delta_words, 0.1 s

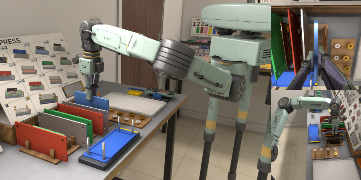R -163 330 943, -5 100 2, 46 1 89, 7. Base. Camera 1306, 1 31 95, 100 -3 0

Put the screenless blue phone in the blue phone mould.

R right 33 up 36 near 19 tipaway 6 tipleft 9 close 7 B500500500
